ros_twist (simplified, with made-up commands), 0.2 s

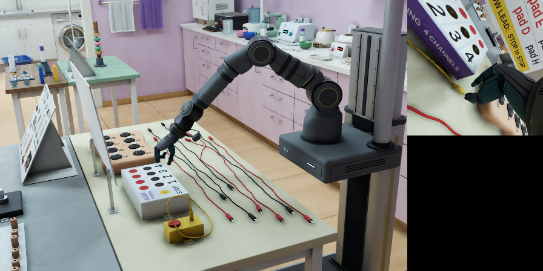R 573 -215 802, 0 -18 -98, 100 -2 0, 10, tips 12 24 105, 13 56 106, 6 36 62. Base. Camera 988 1277 1456, -34 -88 -34, -93 37 -4

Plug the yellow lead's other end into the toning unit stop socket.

twist: {linear: {x: -0.004, y: 0.011, z: -0.039}, angular: {x: 0.45, y: 0.00, z: -0.17}}
gripper: {position: 0.009}
thumb: {thumb_x: 0.000, thumb_y: 0.000, thumb_z: 0.000}
index: {index_x: 0.000, index_y: 0.000, index_z: 0.000}
middle: {middle_x: 0.000, middle_y: 0.000, middle_z: 0.000}
cmd_vel: {linear: {x: 0.000, y: 0.000}, angular: {z: 0.00}}
